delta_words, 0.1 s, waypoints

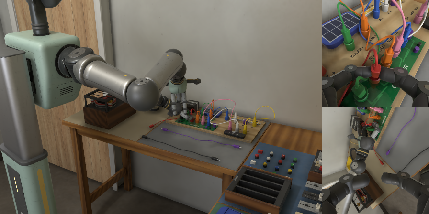R 63 565 1438, 5 71 71, 5 70 -71, 16, tips 0 -18 129, 23 102 130, 0 16 131, -23 102 129. L 154 809 1701, 86 51 6, 6 2 -100, 6, tips 0 13 128, 23 -90 138, 0 -11 129, -23 -92 138. Base. Camera 849, -1 40 92, 100 3 0

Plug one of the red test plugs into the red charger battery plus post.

R right 2 down 1 away 1 tipaway 0 open 1t500500500i500501499m500500500r500500500 L left 4 down 14 near 1 tipnear 1 cw 1 tipleft 1 close 6t500481487i500509505m500529477r500502502 B500500500
